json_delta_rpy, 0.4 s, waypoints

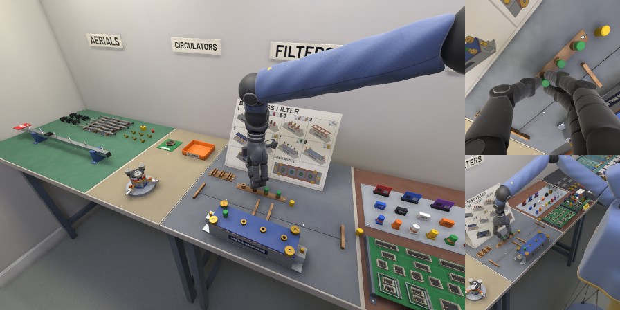R 724 137 49, -7 -5 -100, -80 -60 8, 2, tips 0 -12 177, 15 12 178, -15 13 178. Camera 141 27 576, 78 27 -57, 32 -95 0

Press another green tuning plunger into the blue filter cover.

{"arm": {"position": {"x": -24.3, "y": -0.6, "z": 65.0}, "grip": 0.00, "thumb": {"thumb_x": 0.0, "thumb_y": 5.8, "thumb_z": -2.2}, "index": {"index_x": 0.0, "index_y": -4.2, "index_z": -1.3}, "middle": {"middle_x": 0.0, "middle_y": -3.6, "middle_z": -2.1}}}
